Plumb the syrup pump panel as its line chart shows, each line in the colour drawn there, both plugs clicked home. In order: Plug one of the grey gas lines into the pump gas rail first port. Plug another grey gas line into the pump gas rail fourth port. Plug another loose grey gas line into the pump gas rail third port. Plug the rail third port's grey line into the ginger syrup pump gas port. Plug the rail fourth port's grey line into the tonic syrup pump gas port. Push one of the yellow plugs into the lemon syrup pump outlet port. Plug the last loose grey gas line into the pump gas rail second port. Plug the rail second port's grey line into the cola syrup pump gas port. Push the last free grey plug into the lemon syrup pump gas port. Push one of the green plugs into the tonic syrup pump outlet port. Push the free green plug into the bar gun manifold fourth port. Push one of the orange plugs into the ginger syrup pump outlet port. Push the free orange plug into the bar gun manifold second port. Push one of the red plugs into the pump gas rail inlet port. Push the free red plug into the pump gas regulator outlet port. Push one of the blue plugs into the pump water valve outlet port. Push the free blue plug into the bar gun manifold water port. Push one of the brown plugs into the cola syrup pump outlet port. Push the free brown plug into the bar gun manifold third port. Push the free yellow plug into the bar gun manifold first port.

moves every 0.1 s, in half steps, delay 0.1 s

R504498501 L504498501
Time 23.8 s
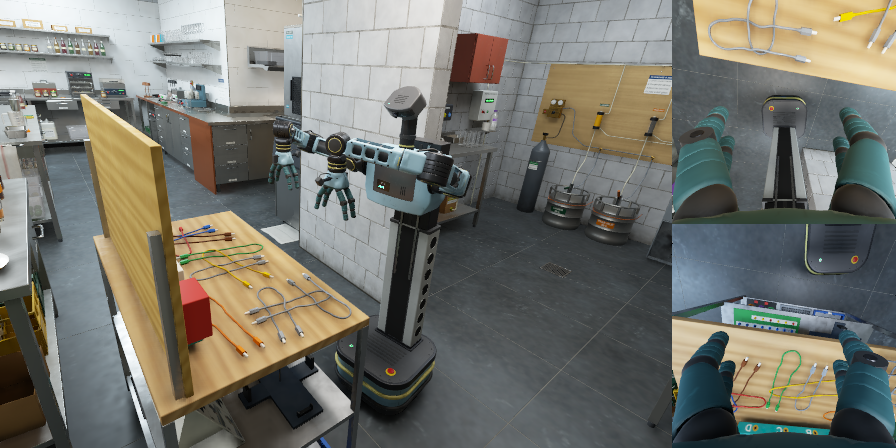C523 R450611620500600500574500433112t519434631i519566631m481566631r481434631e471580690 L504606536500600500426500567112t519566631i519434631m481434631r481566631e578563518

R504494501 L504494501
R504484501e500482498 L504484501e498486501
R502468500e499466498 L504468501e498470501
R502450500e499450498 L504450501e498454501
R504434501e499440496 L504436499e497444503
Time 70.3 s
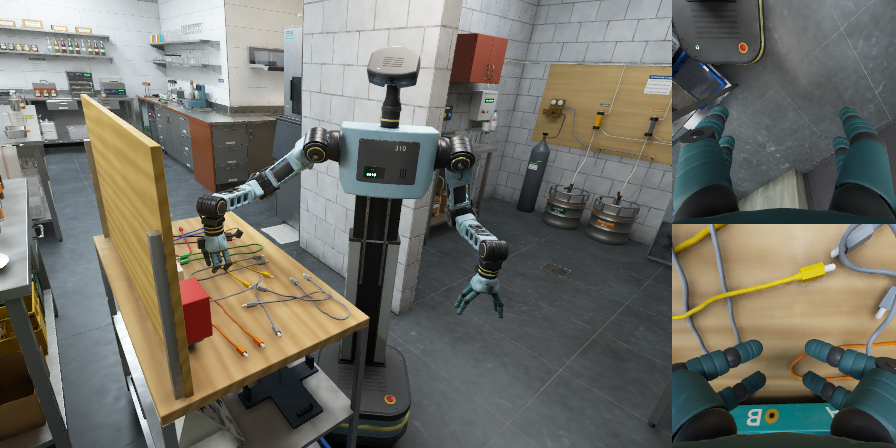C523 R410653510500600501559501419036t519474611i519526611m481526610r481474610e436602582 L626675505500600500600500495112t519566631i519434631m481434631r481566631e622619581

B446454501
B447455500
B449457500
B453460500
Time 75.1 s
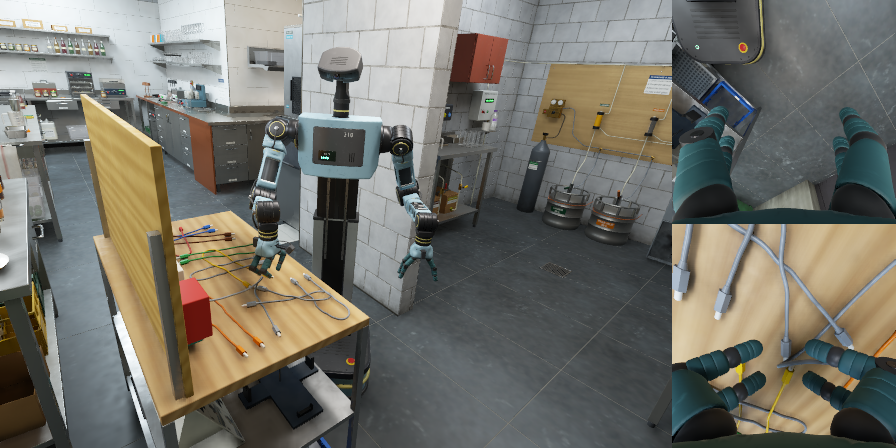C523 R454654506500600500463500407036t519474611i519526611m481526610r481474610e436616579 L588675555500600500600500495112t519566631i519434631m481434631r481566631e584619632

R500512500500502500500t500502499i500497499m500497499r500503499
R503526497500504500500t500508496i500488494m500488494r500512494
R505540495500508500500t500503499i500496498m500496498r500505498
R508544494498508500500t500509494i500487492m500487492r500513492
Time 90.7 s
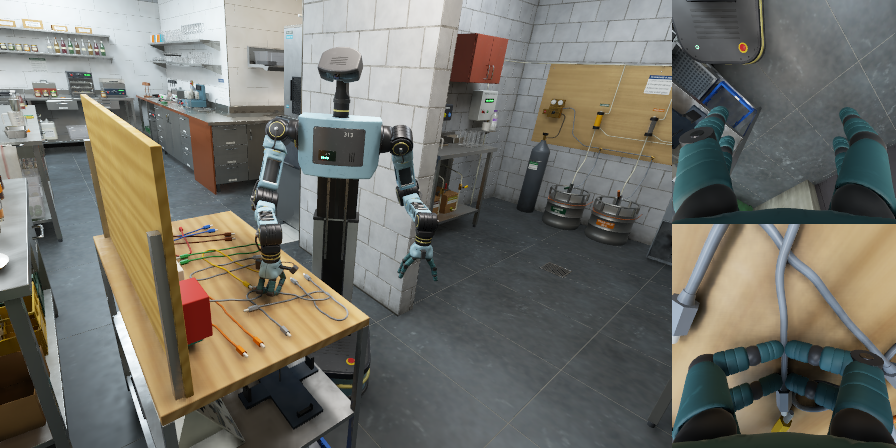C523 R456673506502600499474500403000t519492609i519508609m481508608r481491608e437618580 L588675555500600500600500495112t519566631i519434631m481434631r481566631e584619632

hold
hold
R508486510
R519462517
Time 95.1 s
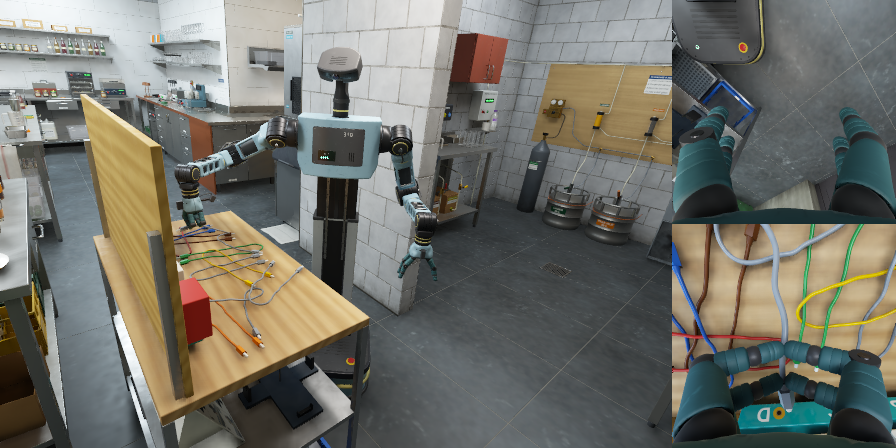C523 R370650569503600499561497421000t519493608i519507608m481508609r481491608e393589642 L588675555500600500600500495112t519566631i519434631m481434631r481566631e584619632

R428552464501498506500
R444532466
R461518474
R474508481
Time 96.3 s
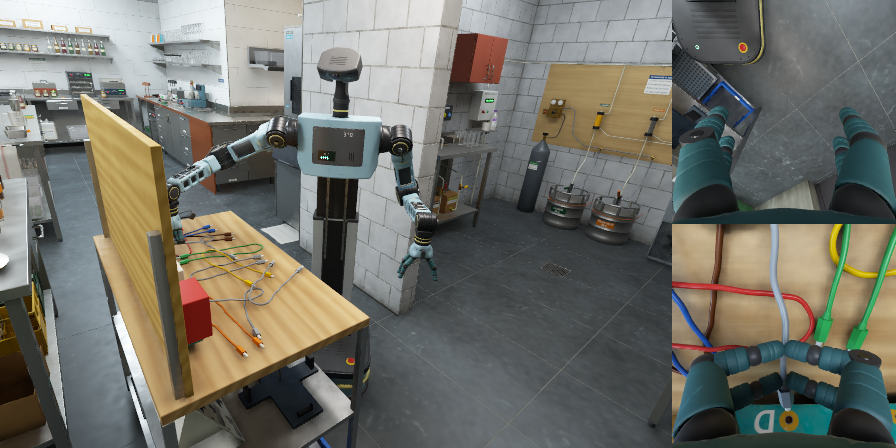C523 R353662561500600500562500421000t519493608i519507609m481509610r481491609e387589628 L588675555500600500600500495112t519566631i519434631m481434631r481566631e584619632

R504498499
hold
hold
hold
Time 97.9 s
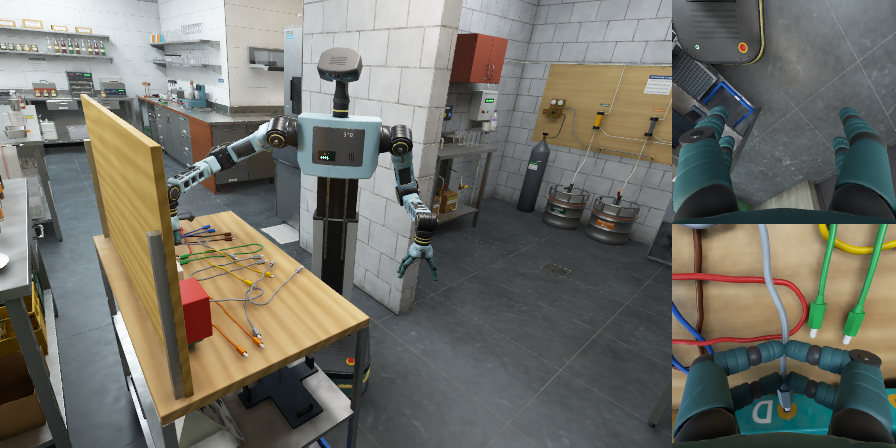C523 R352662558496600497557500418000t519493608i519507609m481509610r481491609e387589626 L588675555500600500600500495112t519566631i519434631m481434631r481566631e584619632

R491502494
R492498492
R490496489i500489491m500488490r500511491
R488496489t500509493i500487489m500486488r500513489
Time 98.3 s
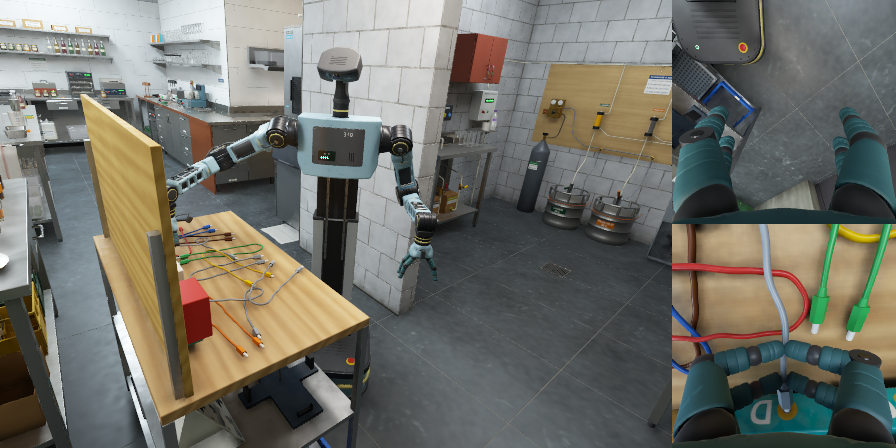C523 R350663557496600497557500418000t519493608i519507609m481509610r481491609e387589624 L588675555500600500600500495112t519566631i519434631m481434631r481566631e584619632

R486498488t500510492i500485487m500484486r500515487
R486500488t500511490i500483484m500482483r500517484
R484500488t500513488i500481481m500480480r500519482
R483498486t500514487i500480479m500479478r500520480
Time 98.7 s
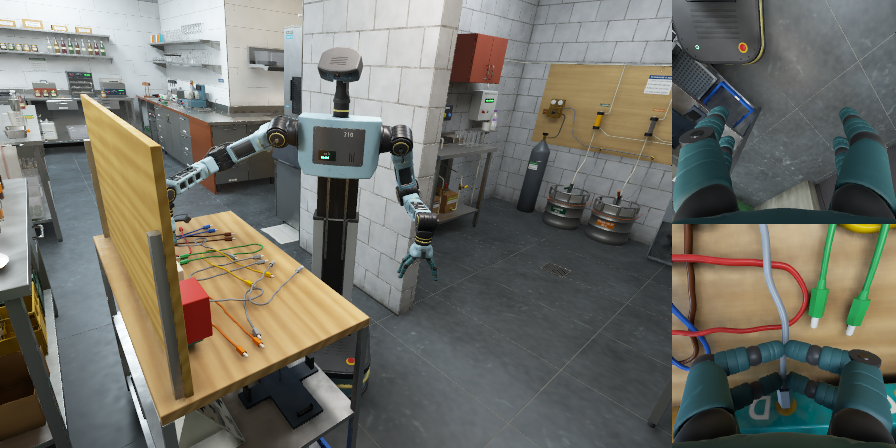C523 R349663555496600497557500418000t519493608i519507609m481509609r481491608e386589622 L588675555500600500600500495112t519566631i519434631m481434631r481566631e584619632

R481498485
R479500483
R479500485i500480479r500520479
R478498482
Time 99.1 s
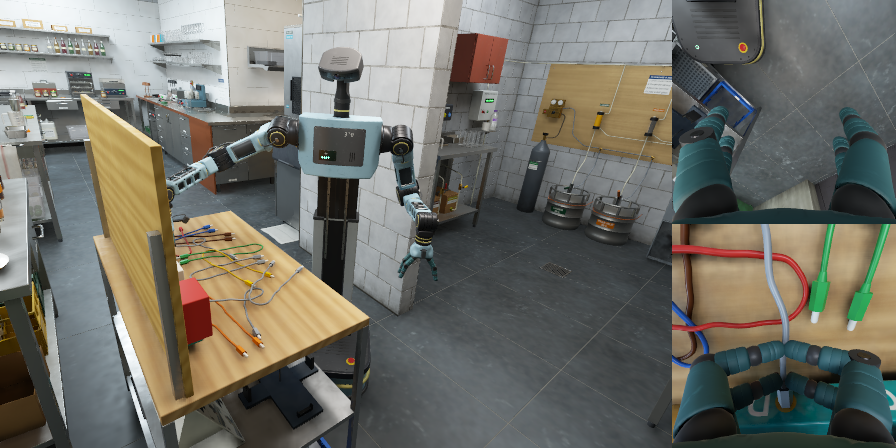C523 R348663555496600497557500418000t519494608i519507609m481508609r481491608e386589620 L588675556500600500600500495112t519566631i519434631m481434631r481566631e584619632

R474500479
R495506495
R497506497
hold
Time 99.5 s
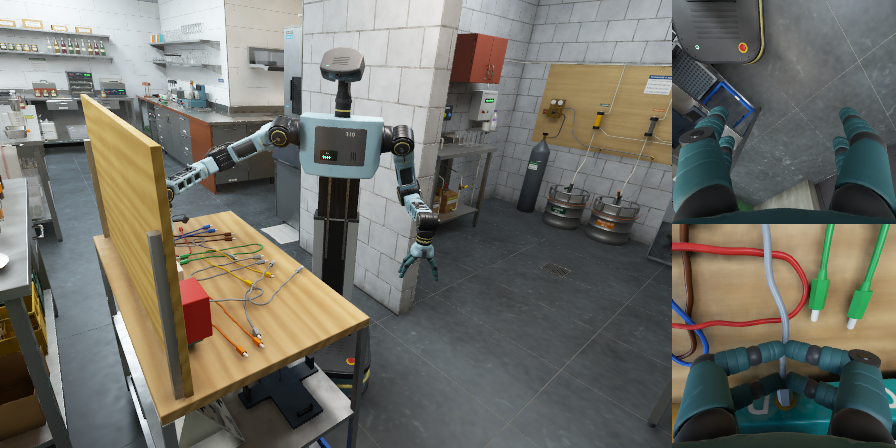C523 R347662554495600496557500418000t519494608i519507609m481508609r481491608e386589619 L589675556500600500600500495112t519566631i519434631m481434631r481566631e584619631

Rr500520480
hold
hold
R500502498
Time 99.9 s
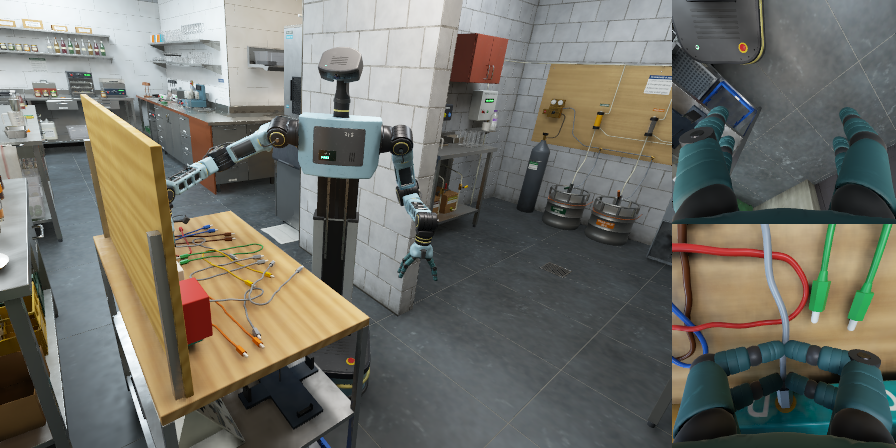C523 R348663554495600496557500418000t519494608i519507609m481508609r481491608e386589621 L588675556500600500600500495112t519566631i519434631m481434631r481566631e584619631

R505502503
R507502504
hold
hold
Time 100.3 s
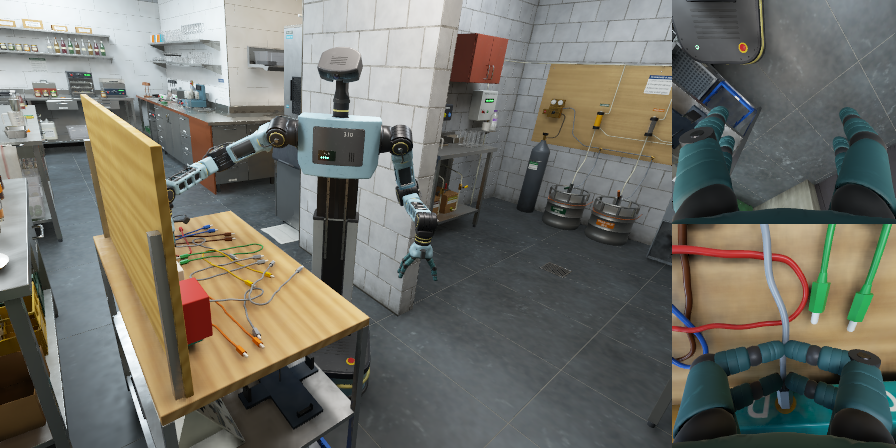C523 R348663555495600496557499418000t519494608i519507609m481508609r481491608e386589622 L588675555500600500600500495112t519566631i519434631m481434631r481566631e584619631

hold
R505500497m500480479
R506500493t500507493i500488487m500487487r500513488
Rt500492500i500504498m500503498r500497499
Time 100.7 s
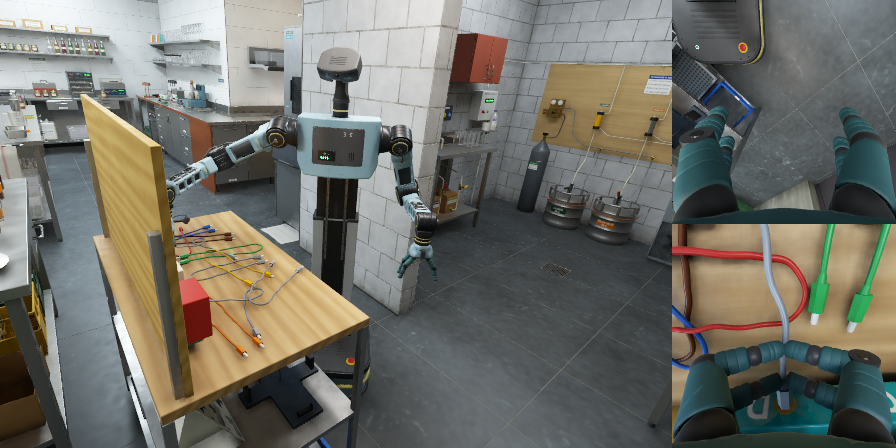C523 R348663555495600496557499418000t519494608i519507609m481508609r481491608e386589622 L587675555500600500600500495112t519566631i519434631m481434631r481566631e584619631

Rt500485502i500518502m500516502r500484503
R505498497t500480504i500521503m500519502r500482503
Ri500520503r500483503
R504494501t500493501i500510501m500508501r500493501
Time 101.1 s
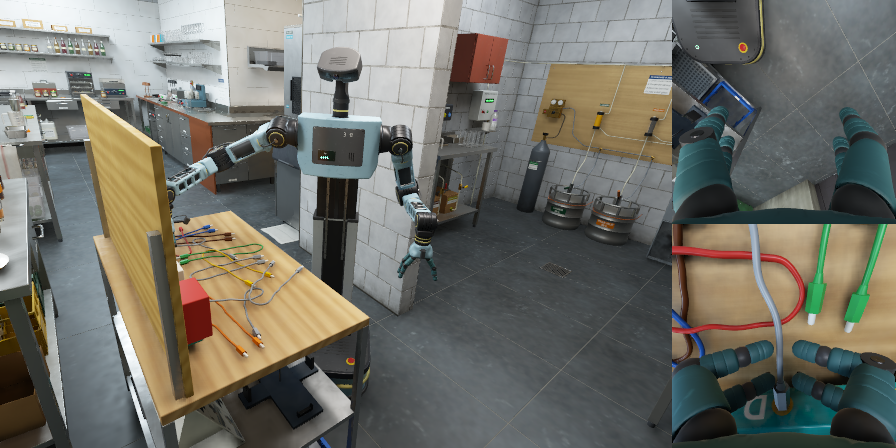C523 R349663554496600496557499418023t519480610i519519610m481519610r481480610e386589621 L588675555500600500600500495112t519566631i519434631m481434631r481566631e584619632

R503490505i500502500m500502500
R509476514
R521462526500500498500
R554454548503502495500
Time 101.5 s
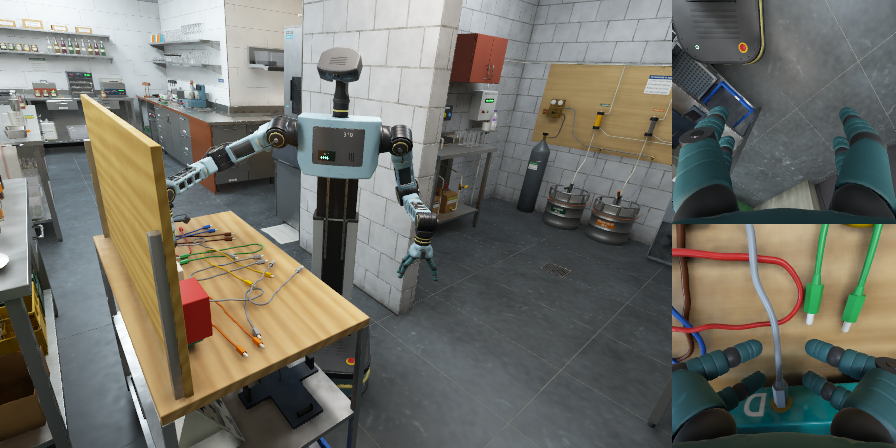C523 R349662554496600496557500418037t519473611i519526611m481526610r481474611e386589622 L588675555500600500600500495112t519566631i519434631m481434631r481566631e584619632

R589456565506508491500
R617464559508528492500
R632474540506552493500
R632486509505572495500
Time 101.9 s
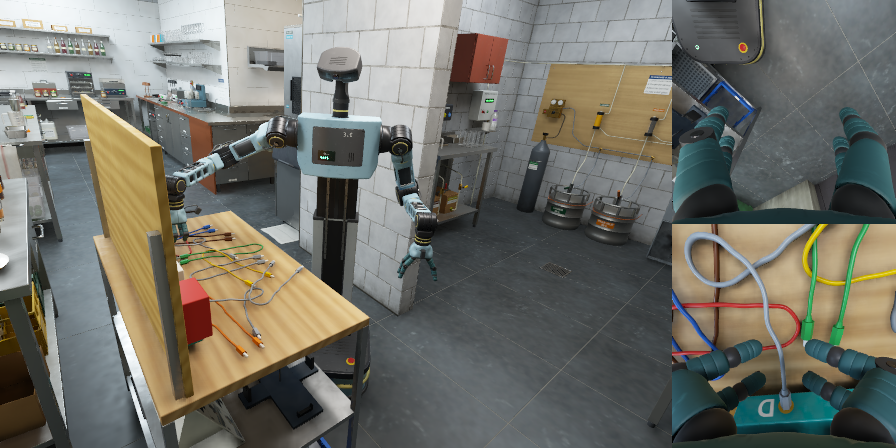C523 R358656561498600498555499416037t519473611i519526611m481526610r481474611e389589634 L587675555500600500600500495112t519566631i519434631m481434631r481566631e584619631

R627494485503584497500
R622500472501590496500
R619500467500594498500
R619500467500594498500
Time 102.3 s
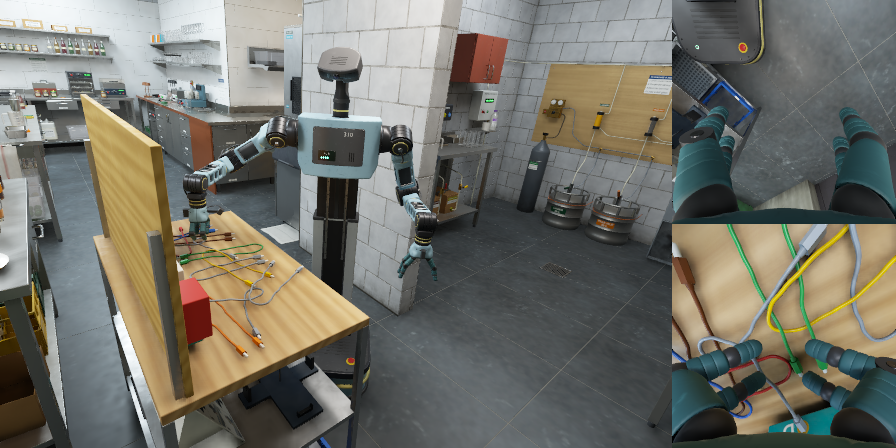C523 R382653562499600501511501401037t519473611i519526611m481526610r481474611e394595637 L588675555500600500600500495112t519566631i519434631m481434631r481566631e584619632

R619500467500594500500
R619500467498594500500
R617500467498594500500
R618500465499594498500e534548455
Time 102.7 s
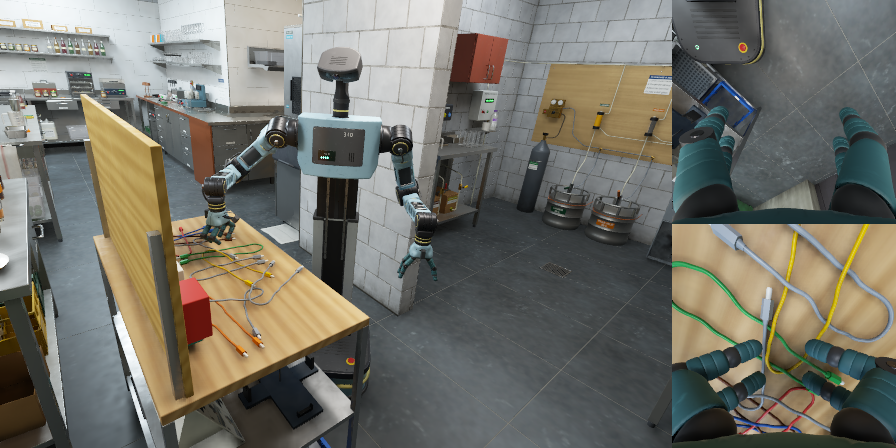C523 R399654558500600501465501406037t519473611i519526611m481526610r481474611e399604633 L588675555500600500600500495112t519566631i519434631m481434631r481566631e584619632

R618500465499592498500e520534449
R615500466500592500500e516526444
R615500468500592500500e515522440
R615500468500594500500e518522434
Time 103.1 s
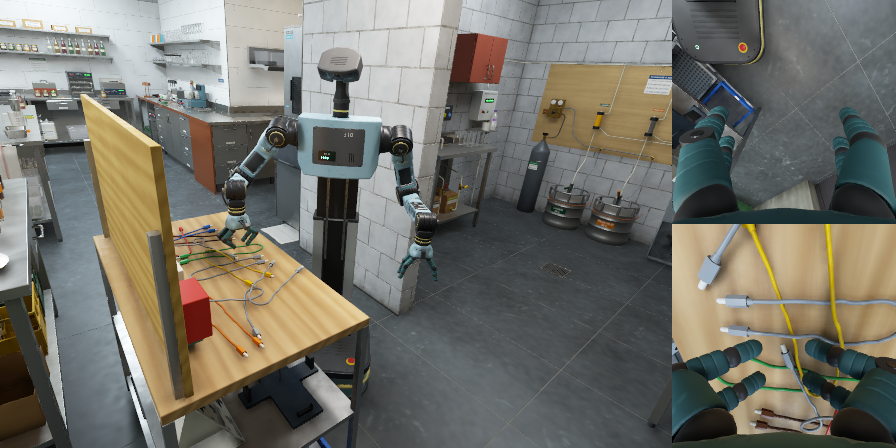C523 R420654551500600501418500443037t519473611i519526611m481526610r481474611e404611624 L588675555500600500600500495112t519566631i519434631m481434631r481566631e584619632

R614500470499592498500e518520432
R601500473499582498500e517516436
R584500477499568498500e515510446
R563500484499552498500e518510459
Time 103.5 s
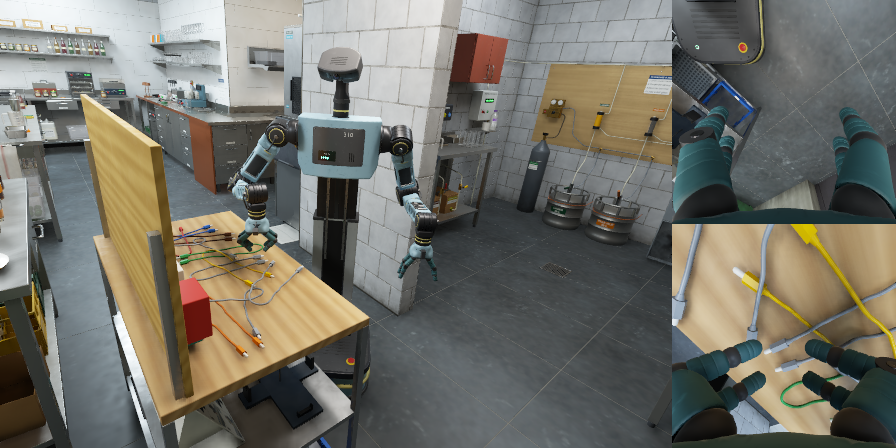C523 R439654546500600501400500492037t519473611i519526611m481526610r481474611e407614613 L588675555500600500600500495112t519566631i519434631m481434631r481566631e584619632

R546500488500538498500
R528500494500522498500
hold
hold
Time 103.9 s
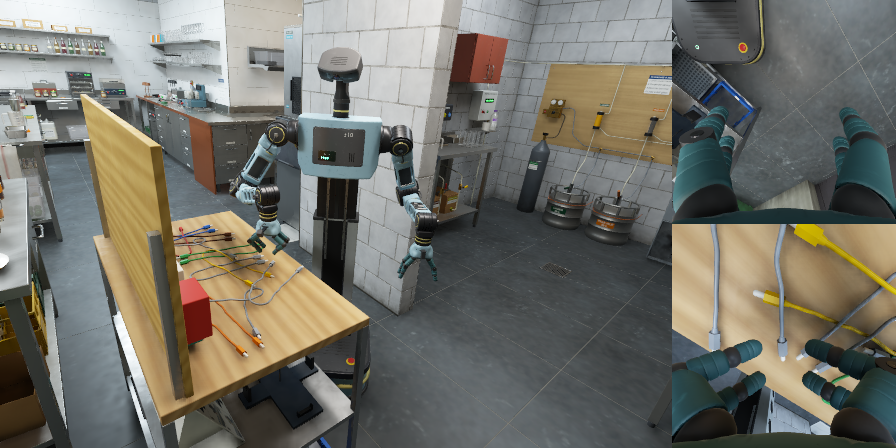C523 R448654543500600501401500517037t519473611i519526611m481526610r481474611e411616607 L588675555500600500600500495112t519566631i519434631m481434631r481566631e584619632

hold
hold
hold
hold
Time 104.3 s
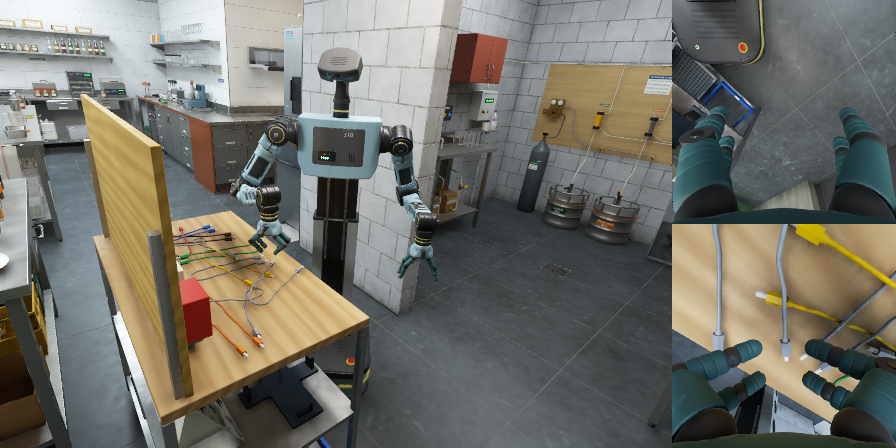C523 R448654543501600501402500518037t519473611i519526611m481526610r481474611e411617607 L588675555500600500600500495112t519566631i519434631m481434631r481566631e584619632

R497500503
hold
hold
hold
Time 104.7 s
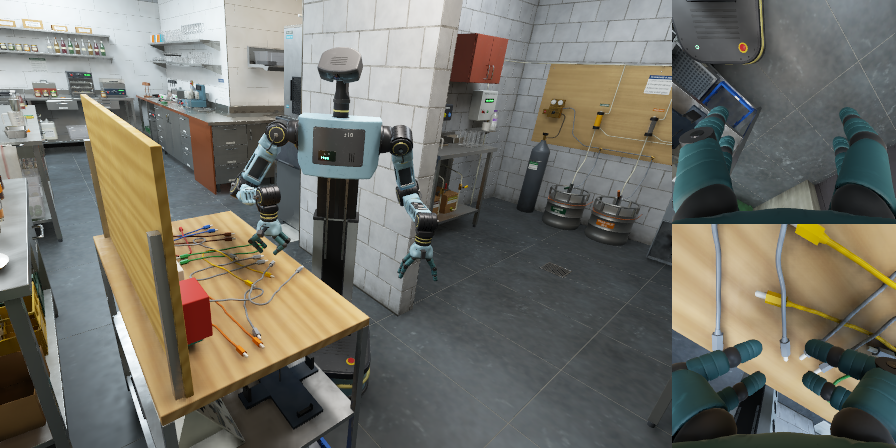C523 R448654543501600501402501518037t519473611i519526611m481526610r481474611e411617608 L588675555500600500600500495112t519566631i519434631m481434631r481566631e584619632

hold
R499514498493500502500t500503498i500497498m500496498r500503498
R498530491487498503500m500496498
R497548487480496506500t500503499i500496499m500496499r500504499
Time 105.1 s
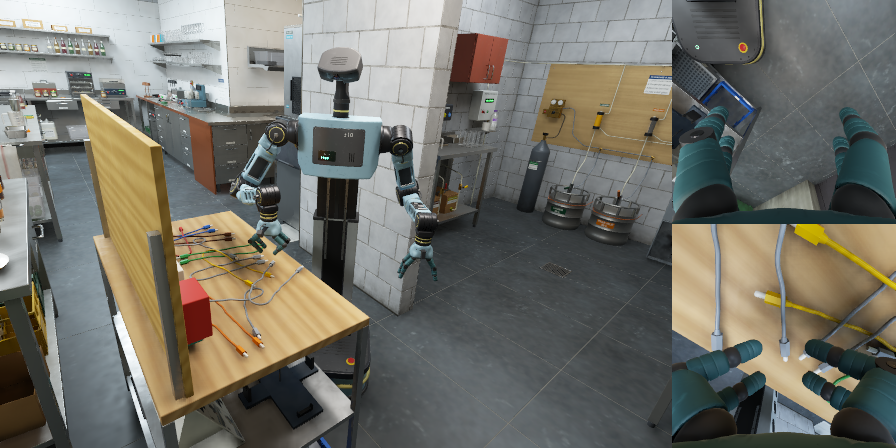C523 R448654543501600501402501518037t519473611i519526611m481526610r481474611e411617608 L588675555500600500600500495112t519566631i519434631m481434631r481566631e584619632

R498560483476494505500t500505500i500495500m500495500r500505500
R497560487481494504500t500505500i500495500r500505500
R498554491485496503500t500504498i500494497m500494497r500506497
R499544498t500501500i500499500m500499500r500501500
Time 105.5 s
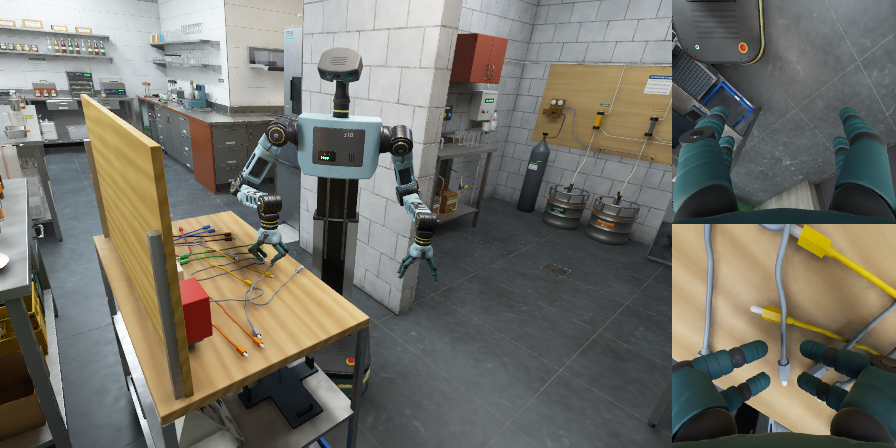C523 R447663540498599489401500516025t519479609i519521609m481520609r481479609e410616612 L588675555500600500600500495112t519566631i519434631m481434631r481566631e584619632

R500536500t500505498i500493497m500493497r500507497
R502524500t500500501i500500501m500501501r500500501
R501516502i500501501
Rt500498501m500503502
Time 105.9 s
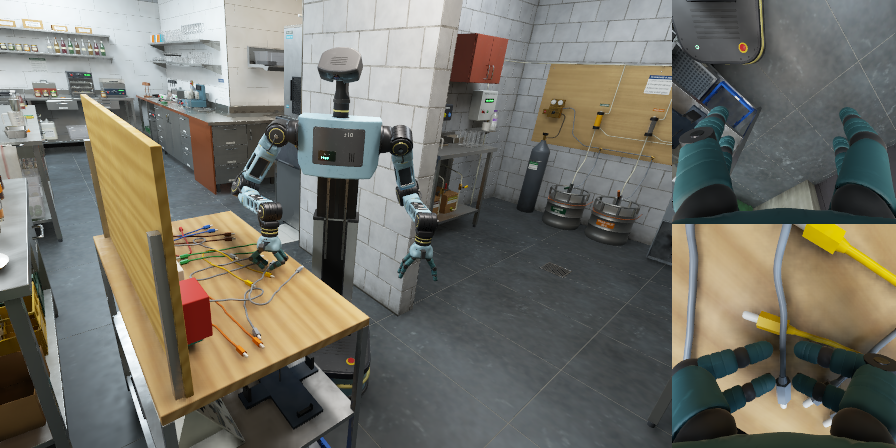C523 R447670539497599486401500515017t519483608i519516608m481516607r481484608e411617614 L588675555500600500600500495112t519566631i519434631m481434631r481566631e584619632

hold
hold
hold
Rt500505500i500495500m500495500r500505500
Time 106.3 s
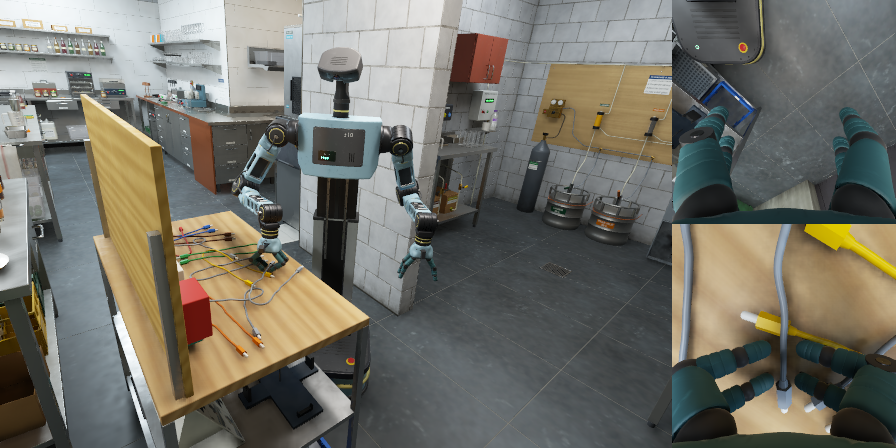C523 R447671540497599486401500515021t519481609i519518609m481518609r481482609e411617614 L588675555500600500600500495112t519566631i519434631m481434631r481566631e584619632

hold
Rt500505500i500495500m500495500r500505500
Rt500505500i500495500m500495500r500505500
Rt500505500i500495500m500495500r500505500
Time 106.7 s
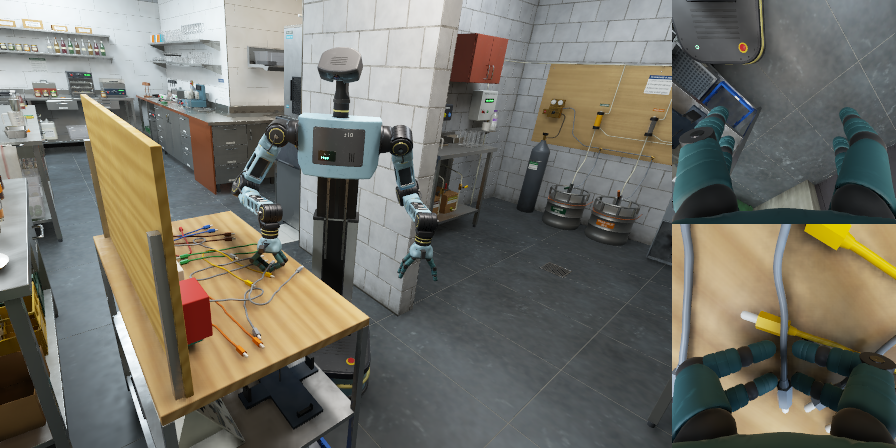C523 R447671540498599486401500515012t519486609i519514609m481514609r481486609e411617614 L588675555500600500600500495112t519566631i519434631m481434631r481566631e584619632

Rt500505500i500495500m500495500r500505500
Rt500505500i500495500m500499500r500501500
Rt500505500i500495500r500499500
Rt500501499i500499499m500498499r500501499
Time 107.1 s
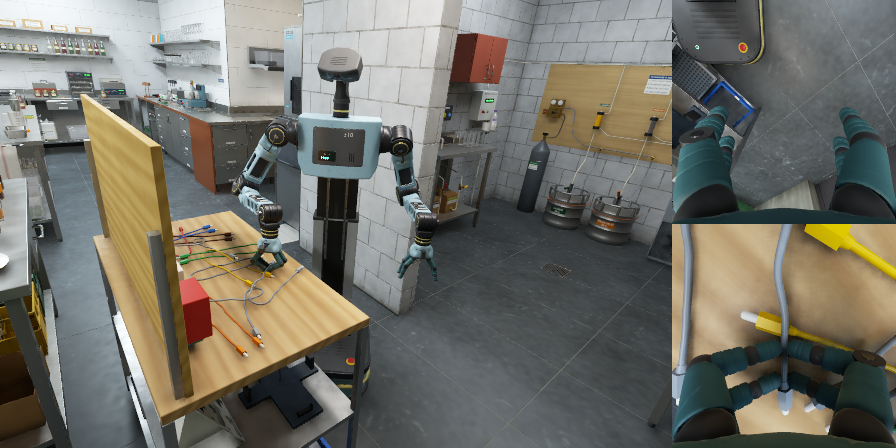C523 R447671540498599486401500515003t519491610i519510609m481511610r481490610e411617614 L588675555500600500600500495112t519566631i519434631m481434631r481566631e584619632

Rt500507493i500489491m500489492r500511492
Rt500513488i500482483m500481484r500519484
Rt500516484i500478476m500478477r500523477
R500500500i500478478m500478478r500522478
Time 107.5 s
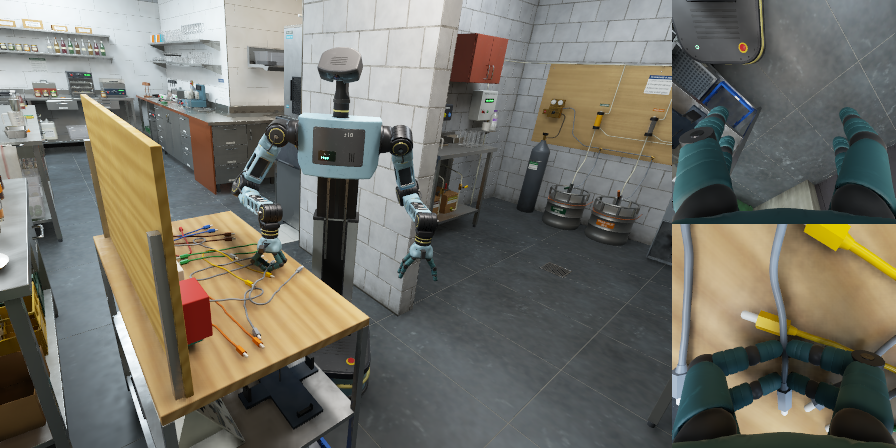C523 R447671540497599486401500515001t519492609i519509609m481509609r481491609e411617614 L588675555500600500600500495112t519566631i519434631m481434631r481566631e584619632

Rt500515486
Ri500479479
R500500502
hold
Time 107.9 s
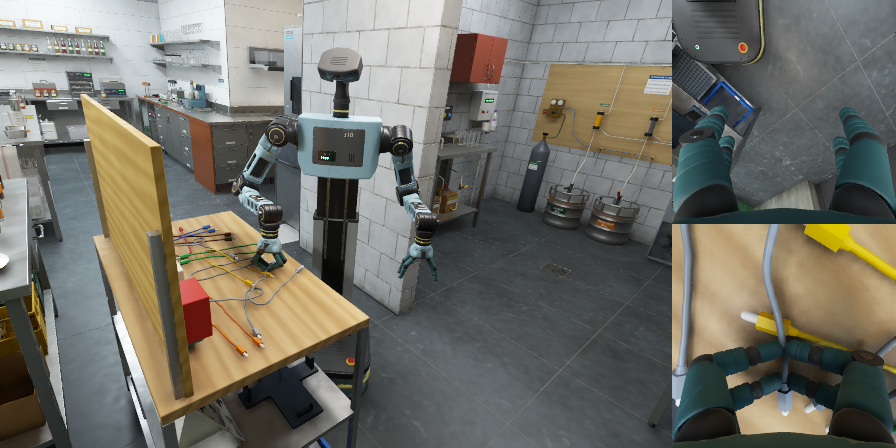C523 R447671539498599486401500515000t519492609i519508608m481509609r481491609e411617614 L588675555500600500600500495112t519566631i519434631m481434631r481566631e584619632

R500502502
hold
hold
hold
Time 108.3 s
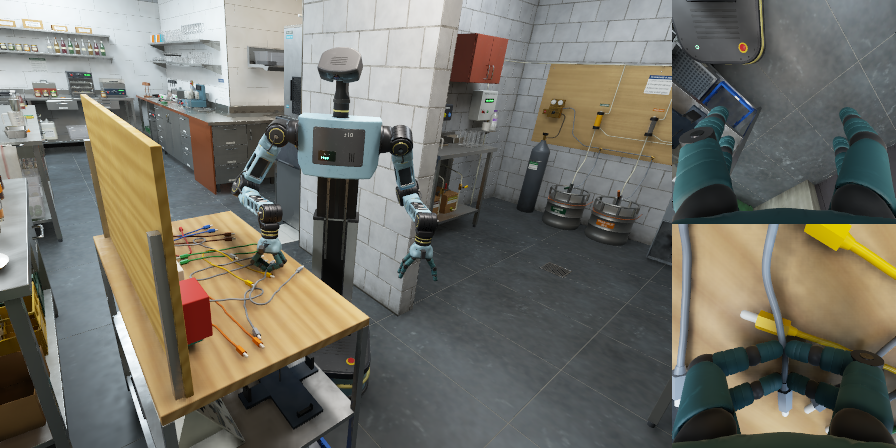C523 R447671539497599486401500515000t519492609i519508608m481509609r481491609e411617614 L588675555500600500600500495112t519566631i519434631m481434631r481566631e584619632

hold
hold
R496480501506500499500
R487456501513496497500
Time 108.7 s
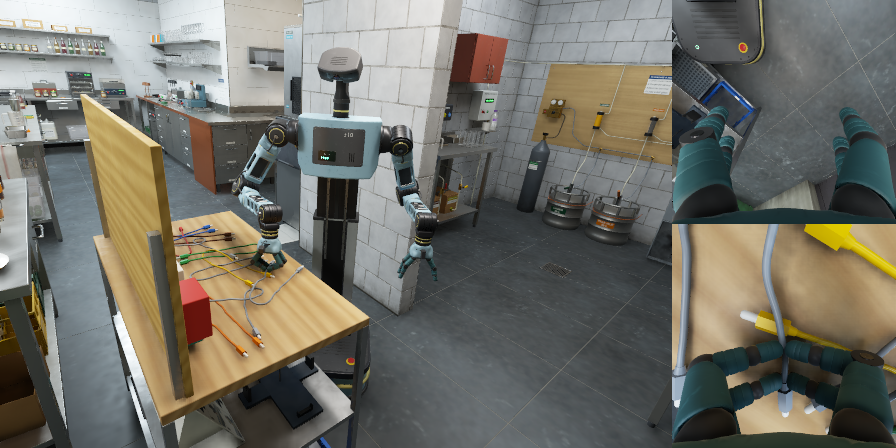C523 R447671539498599486401500515000t519492609i519508608m481509609r481491609e411617614 L588675555500600500600500495112t519566631i519434631m481434631r481566631e584619632

R471418499519482498500e473480460
R457388500523464497500
R448382502520442501500
R445390505512424501500e423430463
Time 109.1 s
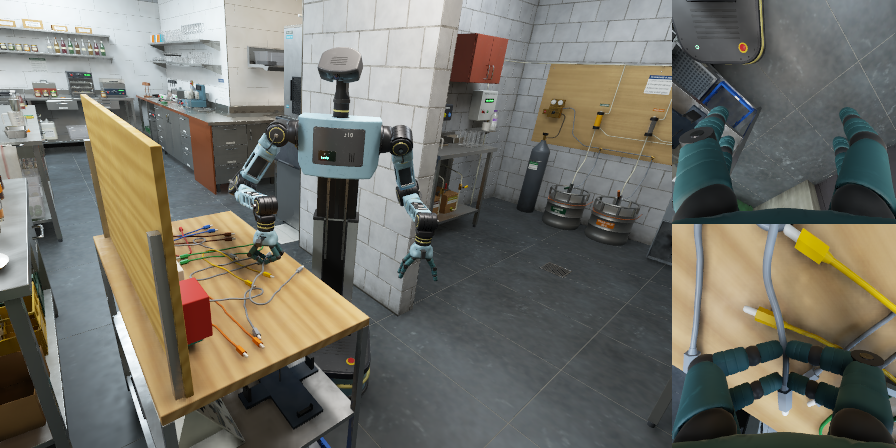C523 R444661539499600494400500507000t519492609i519508608m481509609r481491609e408615609 L588675555500600500600500495112t519566631i519434631m481434631r481566631e584619632

R442402509506412501500e408406474
R440412510504406501500e405390483
R430424508504406501500e418394497
R419436501502406500500
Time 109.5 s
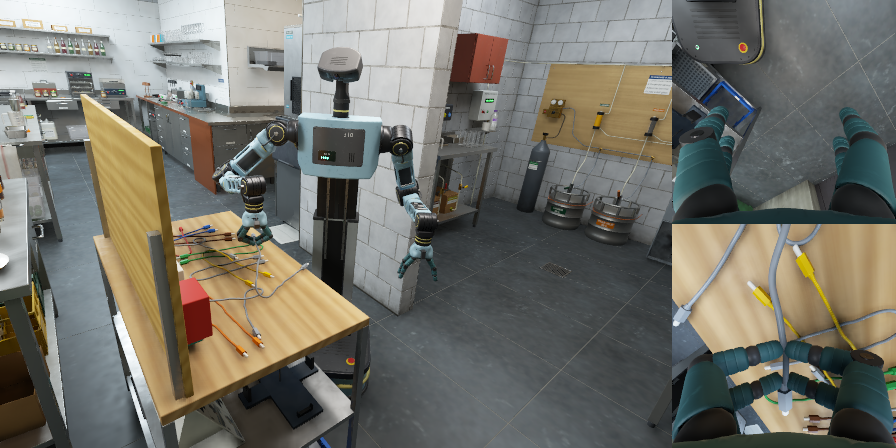C523 R436646540500600499405499468000t519492609i519508608m481509609r481491609e394601604 L588675555500600500600500495112t519566631i519434631m481434631r481566631e584619632

R402452495502406500500
R391464490502406500500
R384476486502406500500
R384484486500406500500e472420524
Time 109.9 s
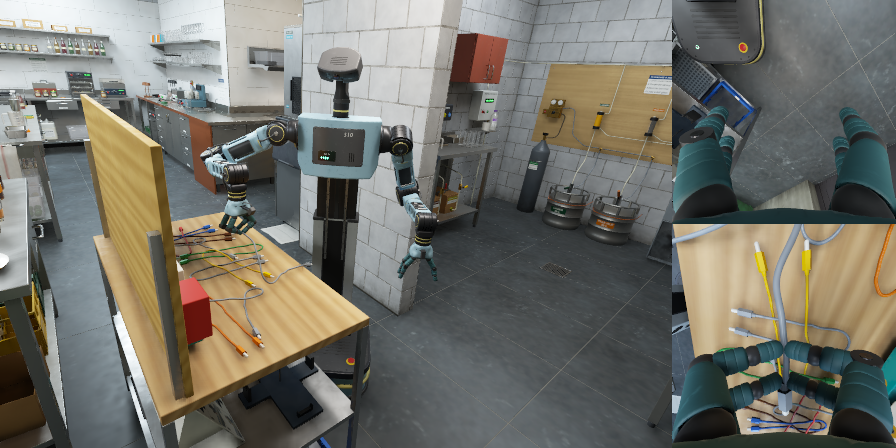C523 R422636540500600499435499424000t519492609i519508608m481509609r481491609e384585607 L588675555500600500600500495112t519566631i519434631m481434631r481566631e584619632

R393506493500408500500e482442522
R403528499500408500500e489460520
R418558507500406502500
R425580511500406502500i500480480
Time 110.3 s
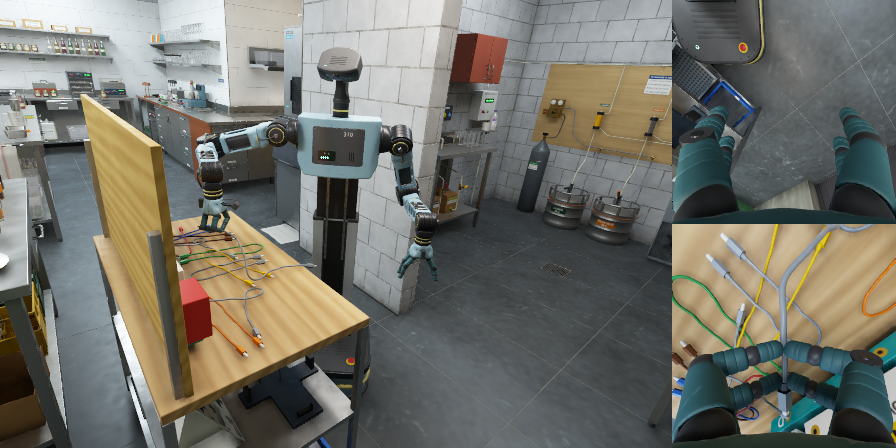C523 R401636538501600500489500401000t519492609i519508608m481509609r481491609e380574611 L588675555500600500600500495112t519566631i519434631m481434631r481566631e584619632

R429596512500406502500
R430600510500410502500
R427588495500428502500
R429572481500448502500
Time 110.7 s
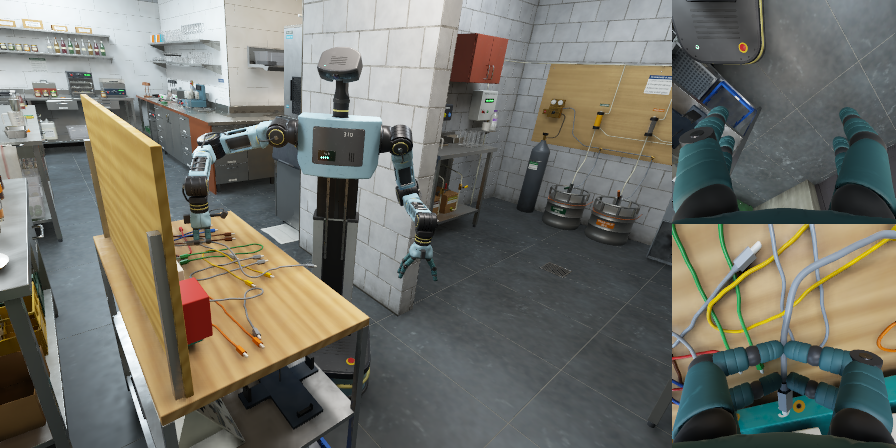C523 R389650539501600500542500409000t519492609i519508608m481509609r481491609e380576612 L588675555500600500600500495112t519566631i519434631m481434631r481566631e584619632

R439550471
R454534470
R469518474
R481510483
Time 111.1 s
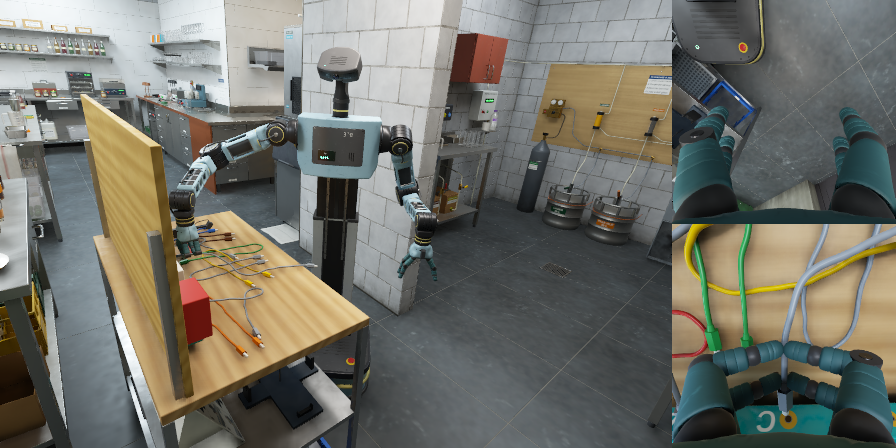C523 R378660536501600500560500420000t519492609i519507608m481509609r481491609e384585608 L587675555500600500600500495112t519566631i519434631m481434631r481566631e584619632

R492504490
hold
R500498500498498501500
hold
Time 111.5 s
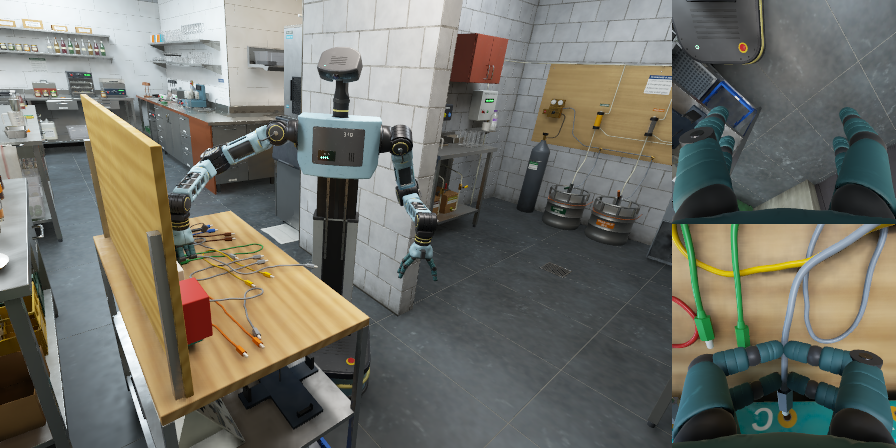C523 R375662533500600500561500421000t519492609i519507608m481509609r481491609e385588606 L588675555500600500600500495112t519566631i519434631m481434631r481566631e584619632

hold
R502498500
hold
hold
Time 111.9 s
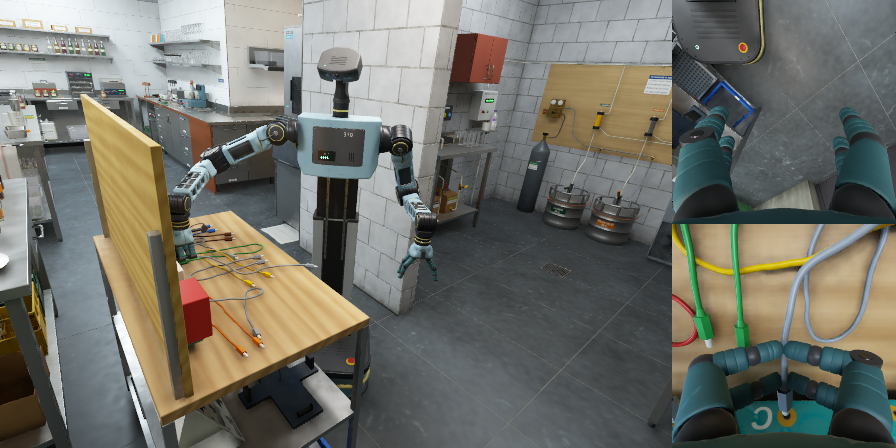C523 R375662533500600500562500421000t519492609i519507608m481509609r481491609e385587606 L588675555500600500600500495112t519566631i519434631m481434631r481566631e584619632

R500500500
R499502496
R496502493500502502500
R494502490
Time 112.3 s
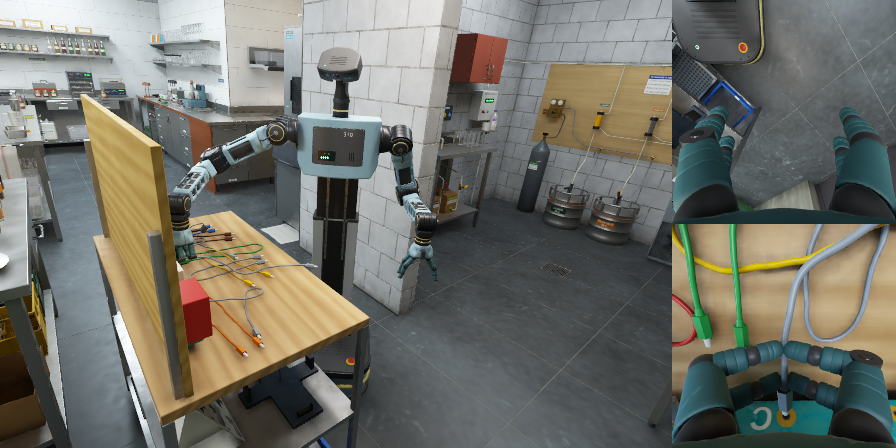C523 R374662532500600500562500421000t519492609i519507608m481509609r481491609e385588606 L588675555500600500600500495112t519566631i519434631m481434631r481566631e584619632

R492500492
R492500492
R491502494
R491504494
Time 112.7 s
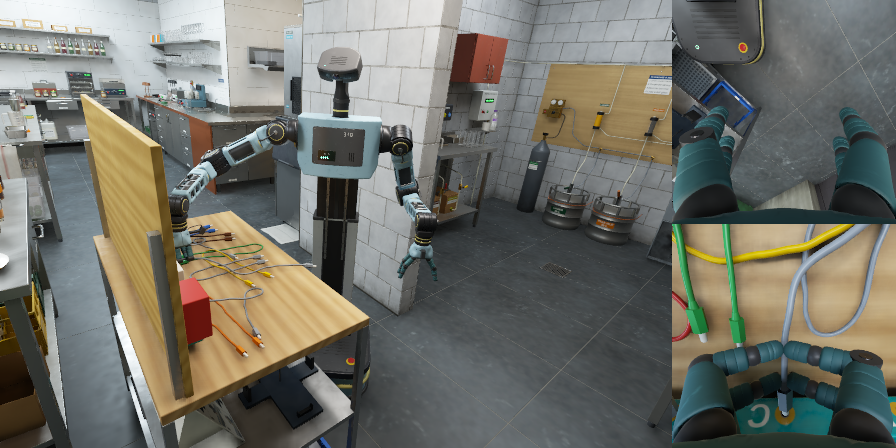C523 R373662530499600500561500421000t519492609i519507608m481509609r481491609e386589604 L588675555500600500600500495112t519566631i519434631m481434631r481566631e584619632

R491502494
R491498494
R489494493
R488494491
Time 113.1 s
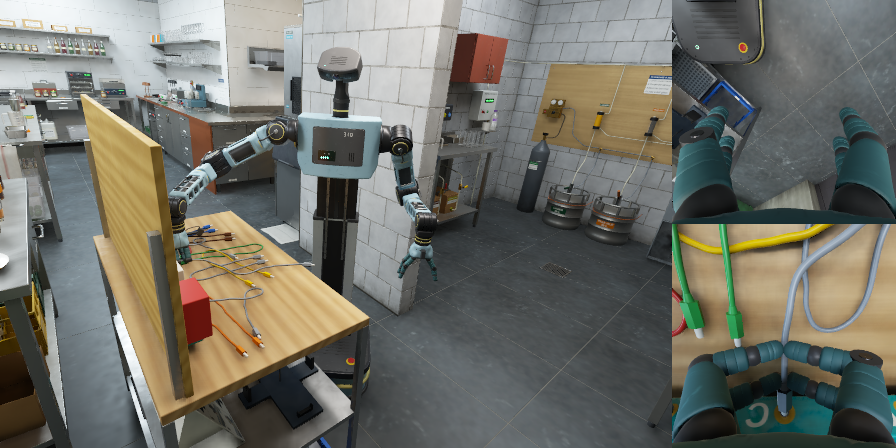C523 R372663529499600500561500421000t519492609i519507608m481509609r481491609e387590602 L588675555500600500600500495112t519566631i519434631m481434631r481566631e584619632

R486498490
R486500488
R484498488
R482498488
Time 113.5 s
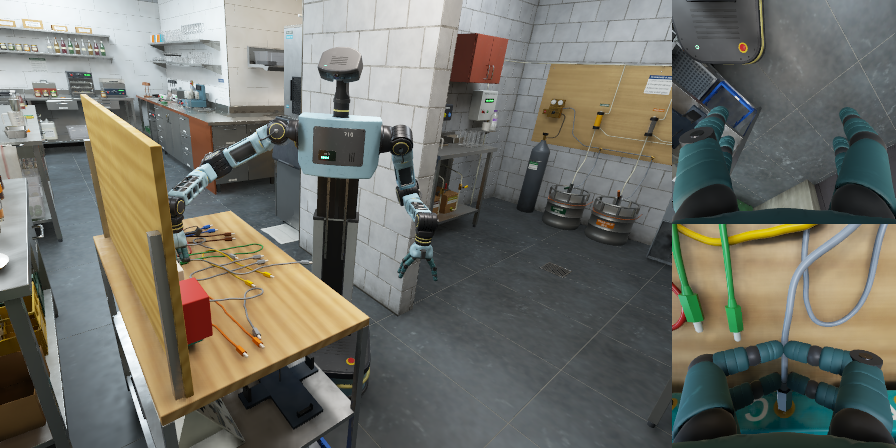C523 R370663528499600500561500421000t519492609i519507608m481509609r481491609e388591601 L588675555500600500600500495112t519566631i519434631m481434631r481566631e584619632

R479498487
R475500484
R476500482
R476498482
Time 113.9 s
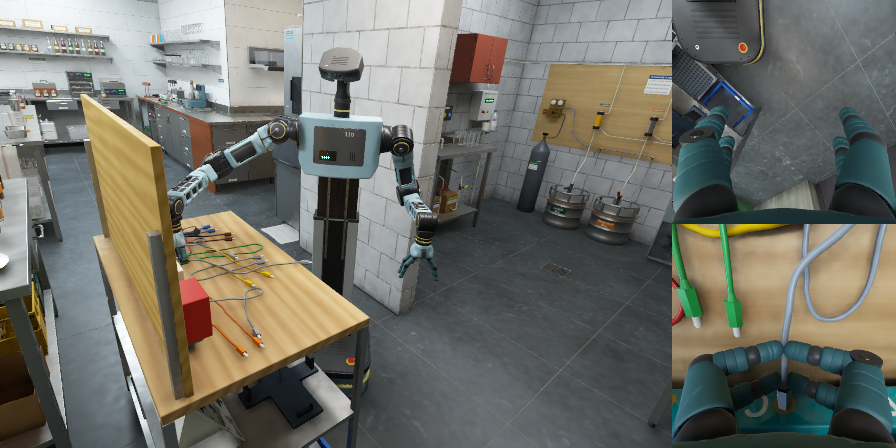C523 R369663527499600500561500421000t519492609i519507608m481509609r481491609e388591599 L588675556500600500600500495112t519566631i519434631m481434631r481566631e584619632

R497504497500500500500
hold
hold
hold
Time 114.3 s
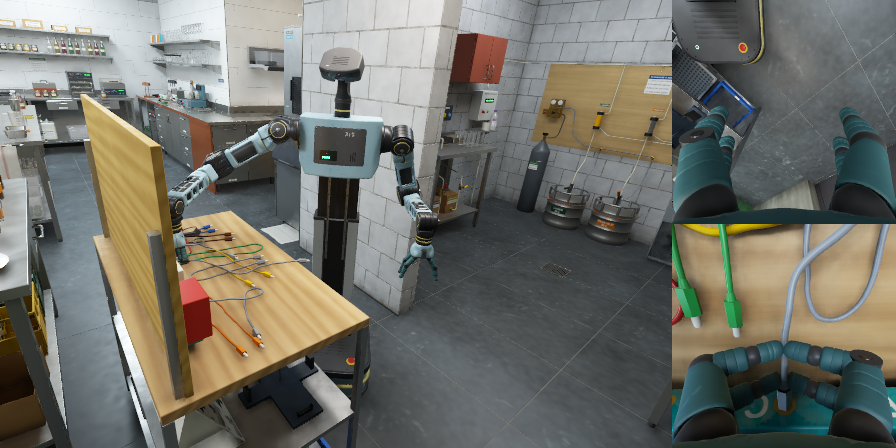C523 R369663527498600499561501421000t519492609i519507608m481509609r481491609e388591599 L588675556500600500600500495112t519566631i519434631m481434631r481566631e584619632

R495500497
hold
R496500499
R503500503
